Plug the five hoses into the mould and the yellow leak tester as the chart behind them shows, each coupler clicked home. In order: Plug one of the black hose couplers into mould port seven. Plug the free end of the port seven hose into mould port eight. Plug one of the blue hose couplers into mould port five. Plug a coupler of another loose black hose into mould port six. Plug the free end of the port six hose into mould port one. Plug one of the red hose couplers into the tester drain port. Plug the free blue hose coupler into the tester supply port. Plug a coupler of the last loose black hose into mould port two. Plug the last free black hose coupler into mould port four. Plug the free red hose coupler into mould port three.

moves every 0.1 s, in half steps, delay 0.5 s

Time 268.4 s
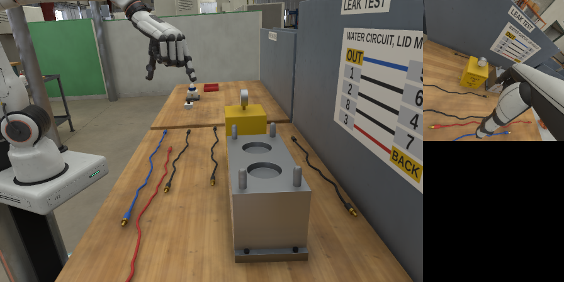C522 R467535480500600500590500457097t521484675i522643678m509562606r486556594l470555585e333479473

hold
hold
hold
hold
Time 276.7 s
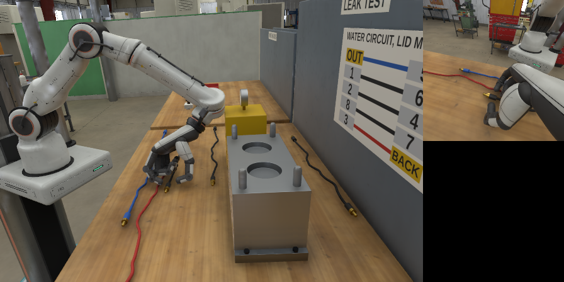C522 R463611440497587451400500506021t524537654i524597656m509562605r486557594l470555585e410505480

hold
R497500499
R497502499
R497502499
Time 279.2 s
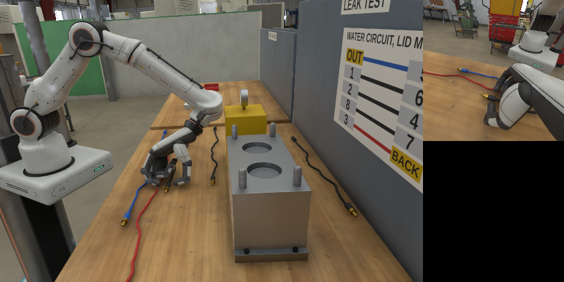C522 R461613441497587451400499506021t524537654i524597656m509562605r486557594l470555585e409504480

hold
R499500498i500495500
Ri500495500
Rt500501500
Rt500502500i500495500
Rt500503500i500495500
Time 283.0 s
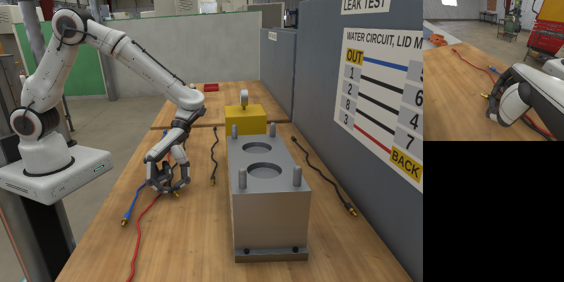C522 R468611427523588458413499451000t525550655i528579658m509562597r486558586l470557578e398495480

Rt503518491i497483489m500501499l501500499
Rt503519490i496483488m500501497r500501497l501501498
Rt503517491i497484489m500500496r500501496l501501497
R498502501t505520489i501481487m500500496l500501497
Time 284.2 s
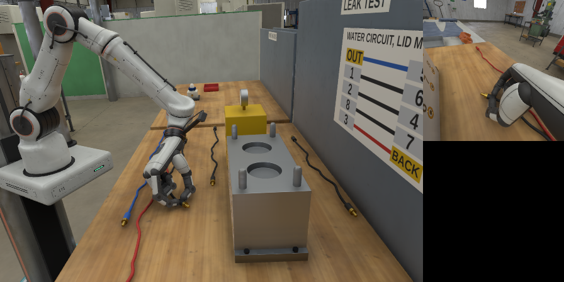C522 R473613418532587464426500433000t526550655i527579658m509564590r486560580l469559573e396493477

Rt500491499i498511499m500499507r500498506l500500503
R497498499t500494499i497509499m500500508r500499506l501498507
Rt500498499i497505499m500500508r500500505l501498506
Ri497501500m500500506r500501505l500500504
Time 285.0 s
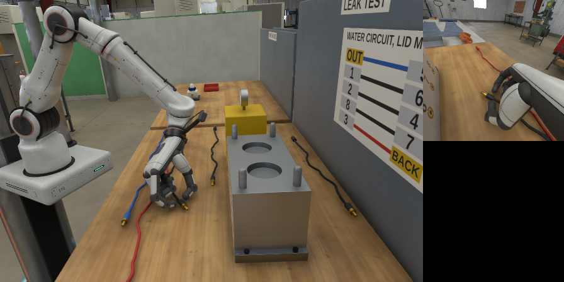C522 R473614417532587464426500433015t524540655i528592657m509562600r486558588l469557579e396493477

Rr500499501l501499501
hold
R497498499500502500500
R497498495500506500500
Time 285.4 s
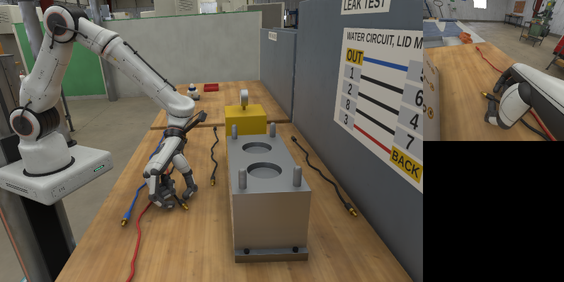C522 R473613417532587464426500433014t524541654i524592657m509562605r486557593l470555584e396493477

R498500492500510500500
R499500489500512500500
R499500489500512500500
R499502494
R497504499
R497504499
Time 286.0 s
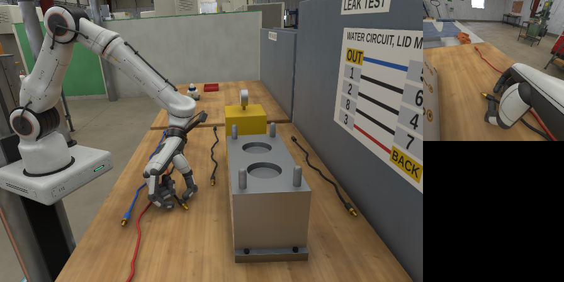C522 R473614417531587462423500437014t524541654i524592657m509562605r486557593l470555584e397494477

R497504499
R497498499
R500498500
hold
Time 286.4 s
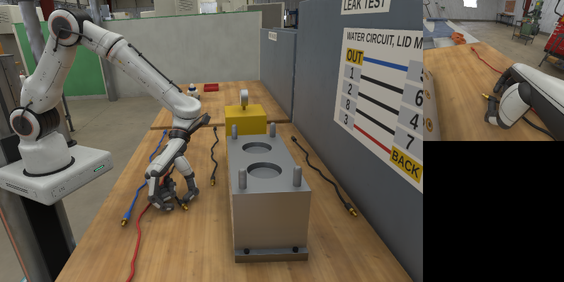C522 R473614415528588461419500441014t524541654i524592657m509562605r486557593l470555584e399496476

hold
hold
hold
R497500499
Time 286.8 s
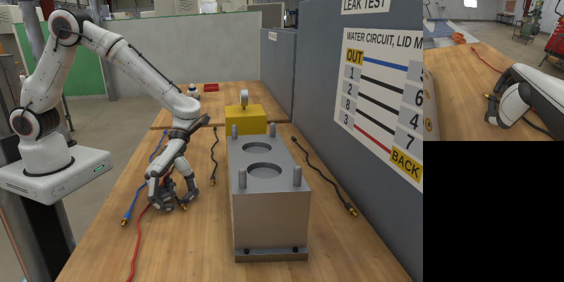C522 R473614415528587461419500441014t524541654i524592657m509562605r486557593l470555584e399496476

hold
hold
hold
hold
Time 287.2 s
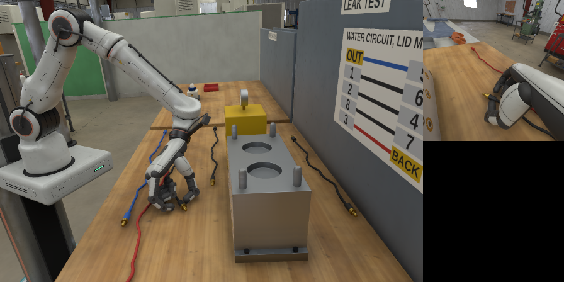C522 R473614415528587461419500441014t524541654i524592657m509562605r486557593l470555584e399496476

hold
hold
hold
Rt500505500i501495500
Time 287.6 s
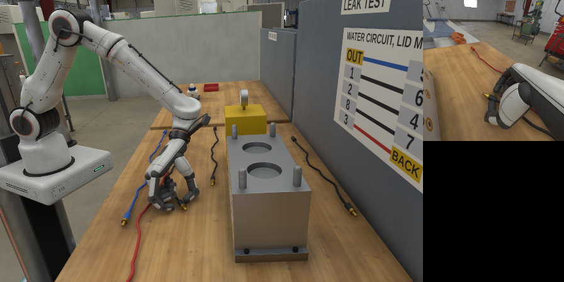C522 R473614415528587461419500441014t524541654i524592656m509562605r486557593l470555584e399496476

hold
hold
Rt500502500i500495500
R497500499i500495500
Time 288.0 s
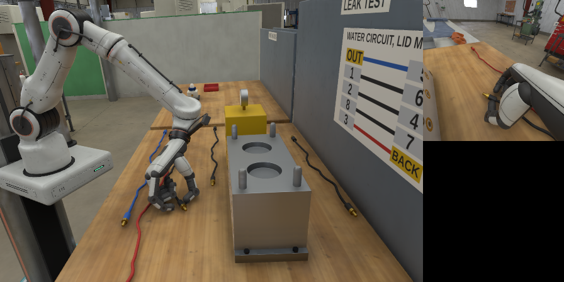C522 R473614415528587461419500441014t524541654i524592656m509562605r486557593l470555584e399496476

Rt499502500i500495500
Rt499503500i500495500
Rt499504500i500495500
Rt500504498i501495497
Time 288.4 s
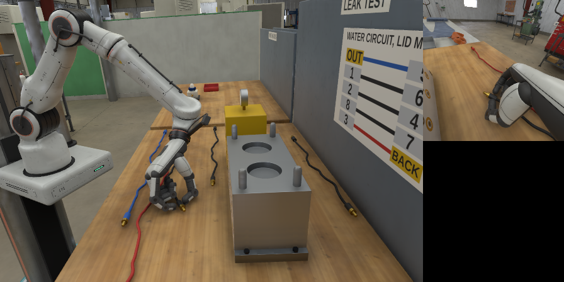C522 R473615415528587461419500441007t525546654i525587656m509562605r486557593l470555584e399496476

Rt502516493i503485491m500500496r500501497l500501497
Rt504526485i506476483r500500496l501500496
Rt503523489i505479487m500500495r500500496l501501496
Rt503519492i504481490m500500495r500500496l501501496
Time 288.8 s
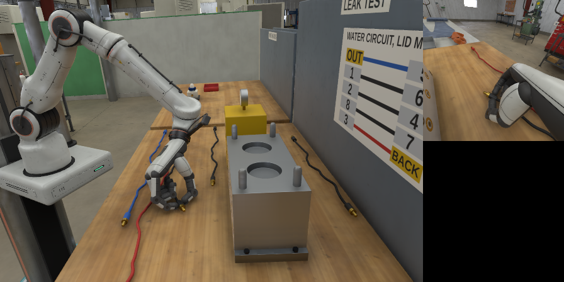C522 R473614415529587461419500441003t525548655i526582657m509562605r486557593l470555584e399496476

Rt502514495i503485493r499500496l501501496
Rt502512496i502487494m500500496r499500496
Rt503516493i503484491m500500496r500501496l500501497
Rt503519491i504481489m500500496r500501496l500501497
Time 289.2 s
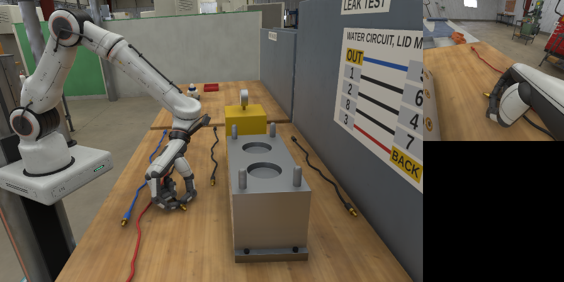C522 R473615415528588461419500441000t524551653i526580655m509562601r486557590l470556581e399496476

R499488503t504521490i505480487m500500496r500501496l500501497
R500466504501502497500t504522490i505478487m500500496r499501497l500501497
R500442500503494496500t504518492i504481490m500501496r499501497l500501497
R496428486506482499500t503514494i503485492m500501496r500501496l500501497
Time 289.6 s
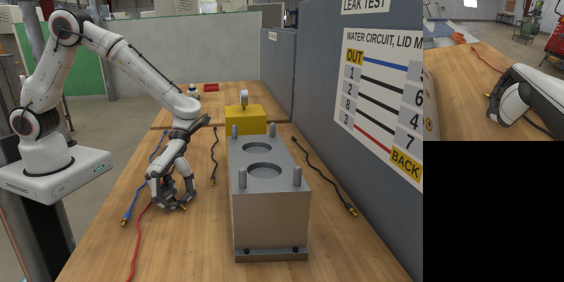C522 R473615415528587461419500441000t524550654i526580656m509562595r486557585l470557577e399496476

R494432468512464501500t502510497i502489495m500501497r500501497
R490448451516444501500t502511496i502488494m500502498r500502499l500501499
R491468443517432499500t502510496i502489494r499503500
R496484440516428497500t503512495i503488493m500501501l500500501
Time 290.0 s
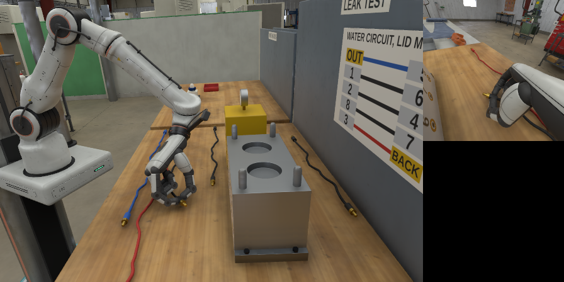C522 R473608416530588462420501439000t524551654i526580657m509562590r486558581l469559573e395493476

R508498446511432495500t503514494i503486492
R521510450506436493500t503516493i503484491
R539524462500452491500t503517492i503483489
R560538476498472492500t504519491i504481488
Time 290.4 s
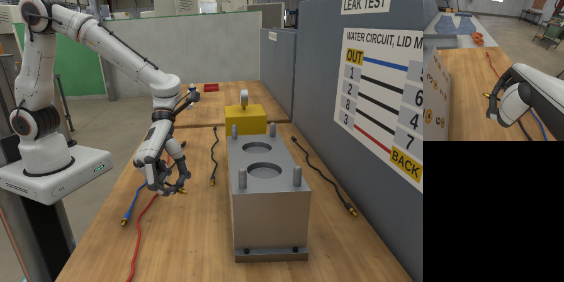C522 R473597407540591486449509414001t524550654i526580657m509564587r486560578l469560571e377484474

R566540489498486496500
R556526498
R536510501t504518491i504482489
R514502502
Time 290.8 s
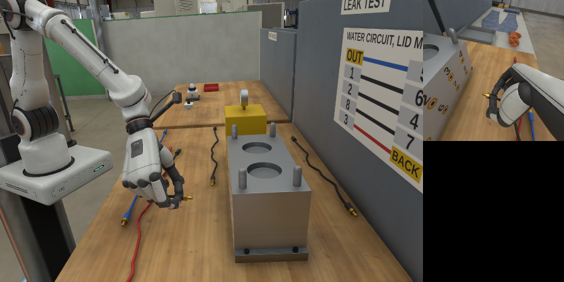C522 R478600398544589511493515401000t524551654i527580657m509564588r485561579l468559572e373483468

R502500499499502498500t504517492i504483490
Rt503512495i503487493m500500499
R498500501499500498500t502508497i501491496r500501499l501501499
Ri501491495l501500500
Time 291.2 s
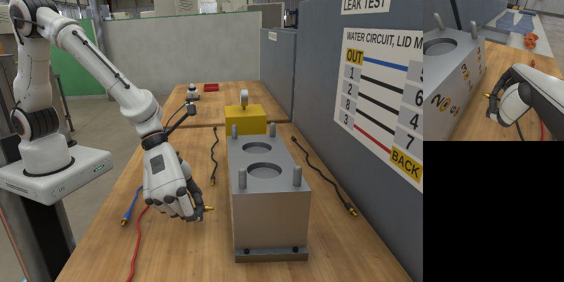C522 R490606397544589513500515401000t524551654i526580657m509564588r485561579l468559572e383488464

Rt502508497m500500501
Rr500500501
R504496498
R514494496501498497500
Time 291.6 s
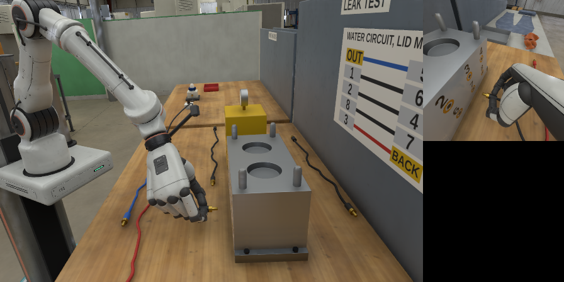C522 R491606397545589513499515401000t525550654i527580657m509564588r485561579l468559572e383488463

R520494495500496496500
R520494495
R518494496499498498500
R519496498
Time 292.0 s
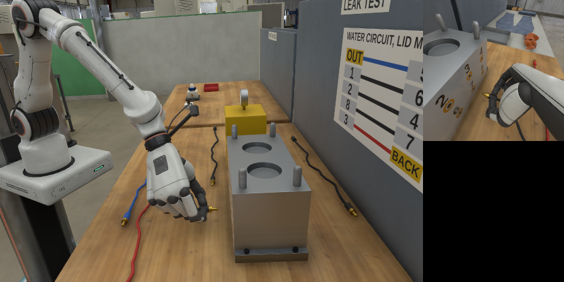C522 R491606397545588512499514401001t525550655i526580657m509565588r486562579l469560572e383489463

R518498500
R513498500
R509496500499500498500
R504498500
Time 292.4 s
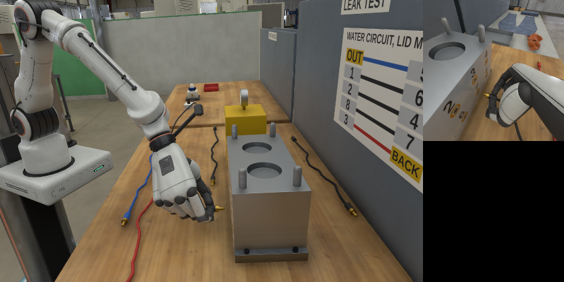C522 R496605396546588513502514401001t525550655i526580657m509565589r486562579l469559572e385490462

R504498500
hold
Rt503511496i502489494
Rt503513495i502488493l501500501
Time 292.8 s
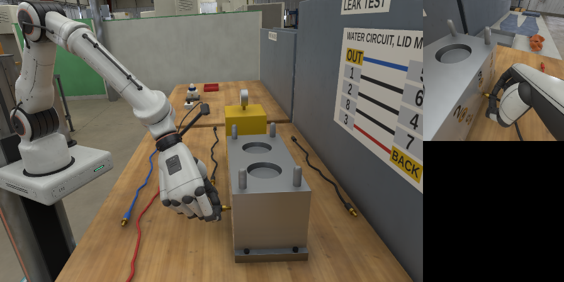C522 R499605396547587513502514401001t525550655i526580657m509565589r486562579l469559572e387491462

Rt504514494i503486492
Rt504522489i504479487m500499501r500499500
Rt506530483i506472480
R505496502500502500500i505471479
R512496503500506500500t506530483i506470479
R517496503500506500500
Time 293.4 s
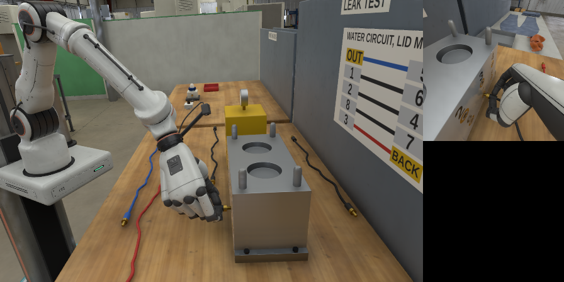C522 R500605396547587513502514401001t524550654i526580657m509565589r486562579l469559572e388491462

R517498503501506502500
R521496503
R526496503500502500500
R523498502t506530482
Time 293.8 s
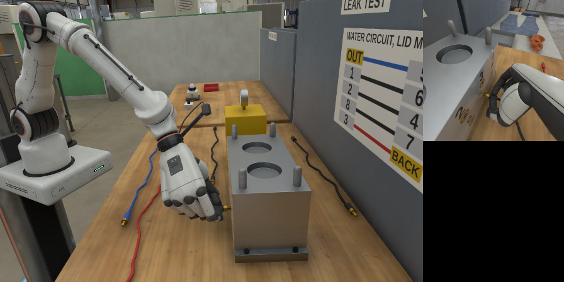C522 R500605395547587513500514401000t524551654i526580657m509564589r486561580l469559572e389492462

R519496502
hold
hold
R504498500497492499500
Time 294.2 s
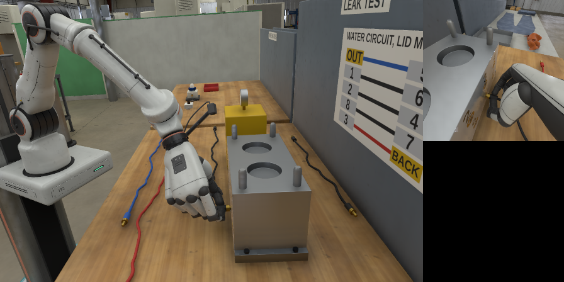C522 R503605396547588511496515401000t523551654i526579657m509564589r486561580l469559572e391493462

R495498498498486496500
R493498499499490498500
hold
hold
Rt502516492i503484491
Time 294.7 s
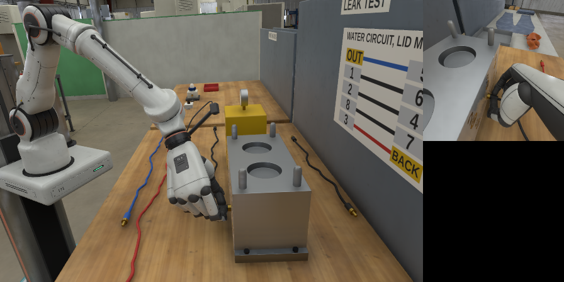C522 R503605396547588511496515401000t522551654i526580657m509564589r486561580l469559572e390493462

R498498501t499500500i500499500
R500498500t500499500i500501500
Rt500498500i500501500
R500498500t501498499i500502499
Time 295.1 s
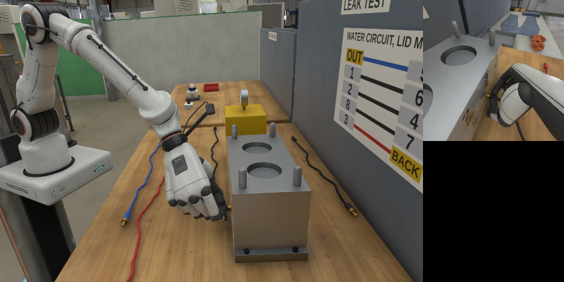C522 R503605396547587513501514401000t523551654i526580657m509564589r486561580l469559572e389492461

R496494502502500499500t500498500i500502500
R488478503t501492500i499510499m500499506r500499502l501498504
R478456504i499510499m500498510r500497509l500498504
R462430509500498500500t501495500m500498511r500499507l501497508
R448414516499492503500i499502500m499500509r500499504l500499505
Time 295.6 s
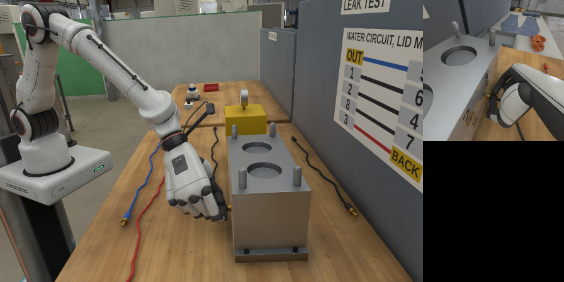C522 R503605396547587513502514401003t523548654i526582657m509564589r486561580l469559572e389492461

R444416535500480504500m499500506r500500503l500500504
R445430557501470506500l500500502
R452448571499462507500m500500502r500500503l501500502
R460460579499458507500i500499500r500500503l501500502
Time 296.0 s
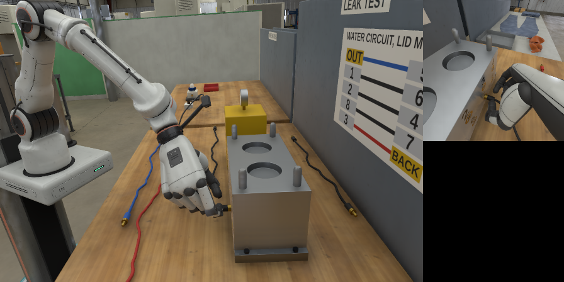C522 R498596397548587514502515401014t524541654i525592656m509561599r486558587l469557577e383488464

R464470583501456506500r500500503l501500502
R466474587501454506500
R467480589500452504500r500499502l500499502
R467484590502452504500
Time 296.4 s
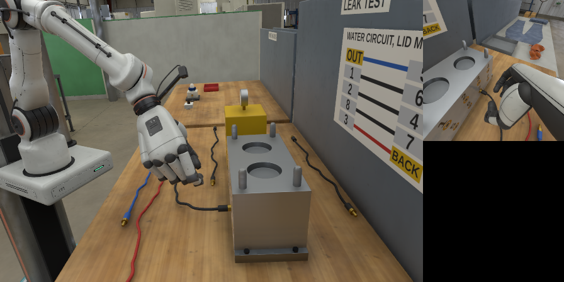C522 R487581408541589521521513403015t524541654i524593656m509561604r486558590l469556582e366481473

R469490594503450501500
R469492599504448498500l501500500
R470494600504446498500
R470498600505444496500
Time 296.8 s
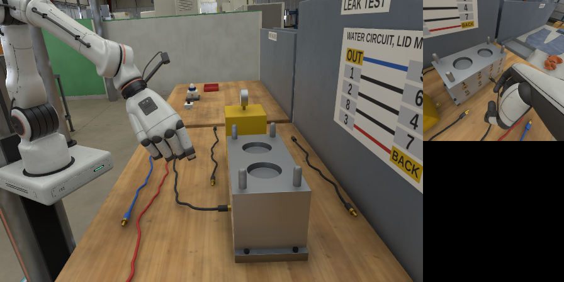C522 R479575427529591531551513415015t524541654i524592657m509561605r486558593l470556584e354478480

R470504600506444493500
R468512601506444490500
R468522601508444489500
R471538598507444488500
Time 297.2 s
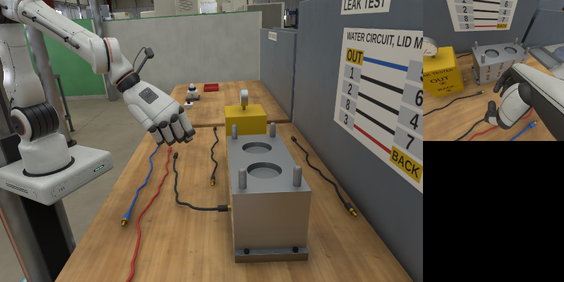C522 R471574449515591539579513440014t524541654i524592657m509561605r486557593l470555585e346478484

R476564589507450488500
R480588576508462489500
R489600547506478495500
R496604524
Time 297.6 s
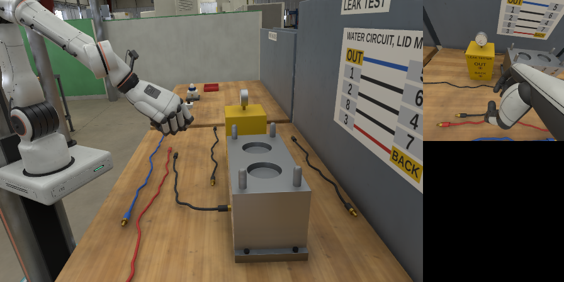C522 R464576472503589545597508478014t524541654i524592657m509561605r486557593l470555585e343478486

R498582510
R496556506
R497528504
hold
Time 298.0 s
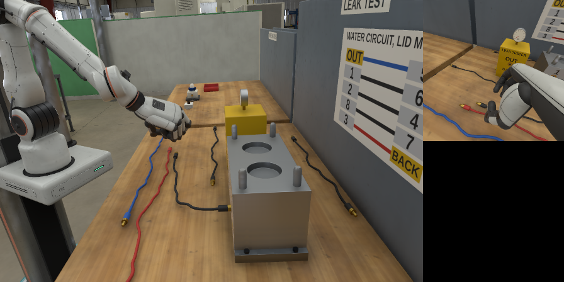C522 R460593488496588547600501508014t524541654i524592657m509561605r486557593l470555585e353478481

hold
R497498499
R498500501500498500500
R504502505500486500500
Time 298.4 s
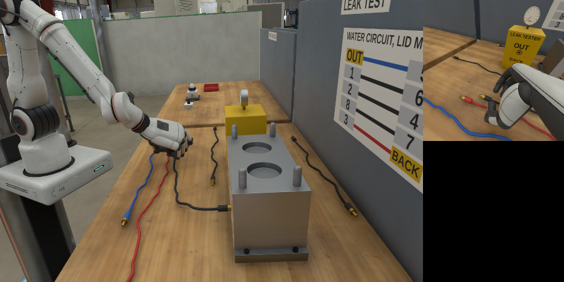C522 R460606490496587548600501508014t524541654i524592657m509561605r486557593l470555585e363479478

R511504508502474499500
R512508507502470499500
R510508506500470500500
R510508506500470500500
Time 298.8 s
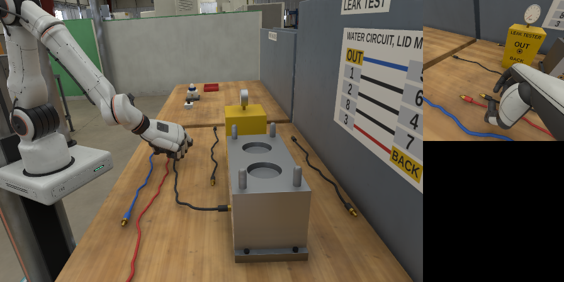C522 R460607490496587548600500508014t524541654i524592657m509561605r486557593l470555585e363479478

R509510509502472499500
R503518512502482499500
R497524512
R495522509
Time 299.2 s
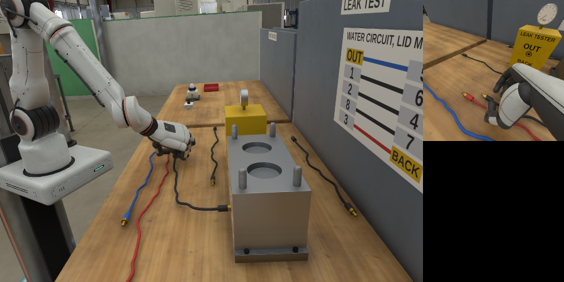C522 R462608491486588546596500529014t524541654i524592657m509561605r486557593l470555585e372482474

R496516502
R499506498500500500500
hold
R498504501t499501501
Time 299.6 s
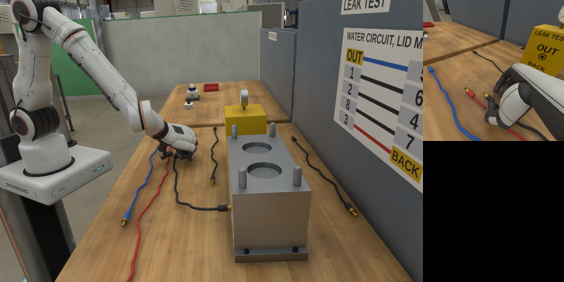C522 R463612494479587544591500542014t524541654i524592657m509561605r486557593l470555585e380485472

hold
Rt499503501i501497500
R498500501t499505501i501495500
R498498501t499500500
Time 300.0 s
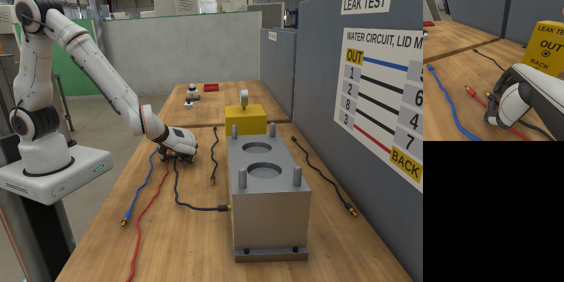C522 R463614494479587544591500542015t525541654i524592657m509561605r486557593l470555585e381486471

Ri500495500
Ri500495500
Ri500495500
Ri500495500
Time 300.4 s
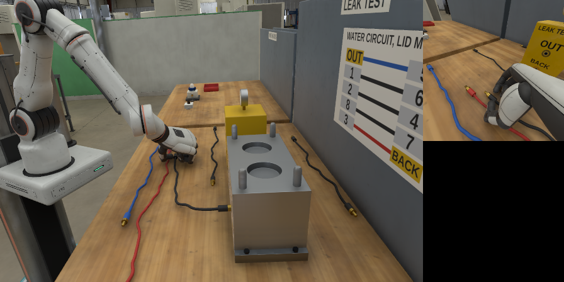C522 R463614494479587544591501542013t525542655i525590657m509561605r486557593l470555585e381486471

Ri500495500
Ri501494500
Ri501494500
Ri501494500
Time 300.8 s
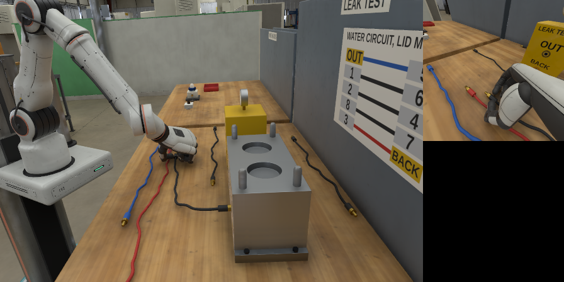C522 R463614494479587544591500542010t525541654i525584657m509561605r486557593l470555585e381486472

Ri500494499
Rt500511498i501492495m500500499r500500499l500500499
Rt502524492i504481488m500500496r500500496l500500497
Rt503534485i506473480m500500495l501500496
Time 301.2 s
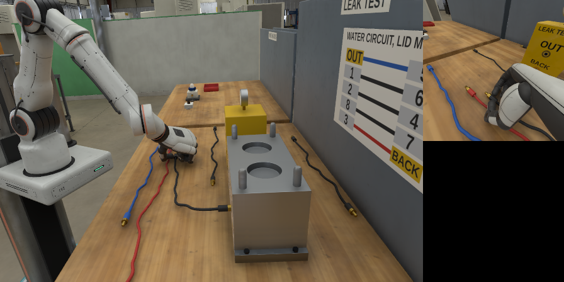C522 R463614494479587544591500542007t525541654i526579657m509561605r486557593l470555585e381486472

Rt504533483i507472479m500500495r500500496l501501496
Rt504533482i507471478m500500495r500500496l501501496
Rt504533482m500500496r500500496
Rt504533482m500500496r500501496l501501497
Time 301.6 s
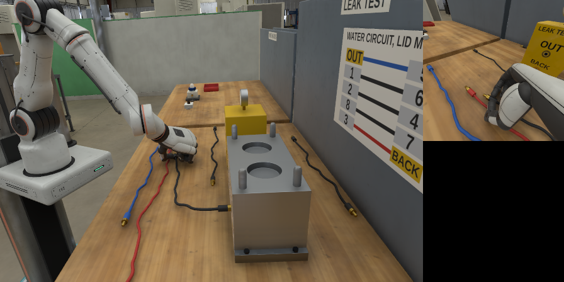C522 R463614494479587544591500542003t525543654i527574656m509561604r486557593l470555584e381486472

Rt504534482i507470477m500500496r500501496l500501497
hold
Rm500500496r499501496l500501497
hold
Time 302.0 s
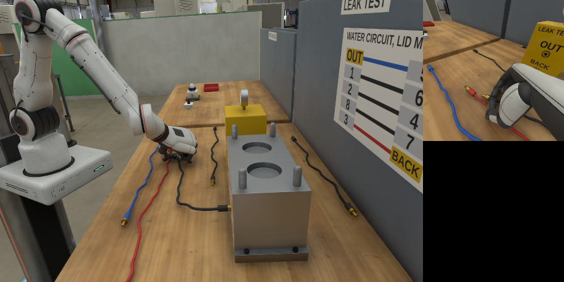C522 R463614494479587544591500542001t525546654i526575657m509562597r486557587l470557578e381486472

Ri507469476m500501497r499501497l500501497
R497500499t504533482i507470477m500502498r500502498l500501498
R499480503t504529485i506473481
R502452504t504527486i506474482r500502499
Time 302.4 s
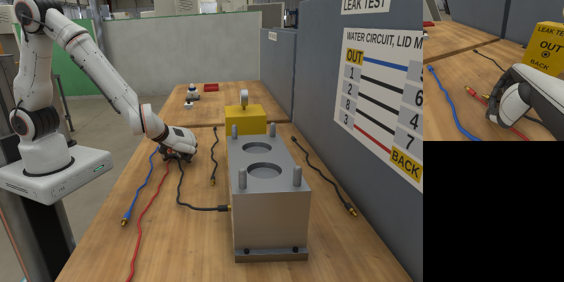C522 R463613494479587544591500542000t524547655i526575658m509562593r486558583l470558575e381486472

R501428488499508503500t503525487i505476483m500501499
R502418466498520505500t503524489i505477485
R502428428494538510500t503524488i505477484
R502444395490556516500i505477485
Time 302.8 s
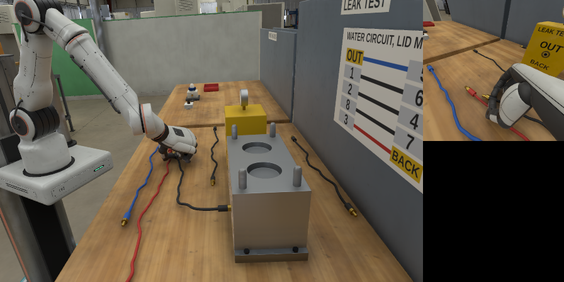C522 R463612494479587544591500542001t524547655i526575658m509563589r486560580l469559572e379485472

R500460374490566516500t503523489
R500476369490568516500
R500484365487570515500
R500490365488570512500t503522489i505478485
